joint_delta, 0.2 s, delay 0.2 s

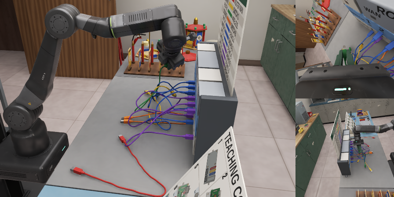R joints -4 38 41 43 101 -29, 637 147 195, -10 67 -74, 64 -52 -56, 11. Torso joints 253. Base. Camera 699 -855 591, -13 87 -48, 99 14 0

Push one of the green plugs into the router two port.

R600474578676431643489 B500500500
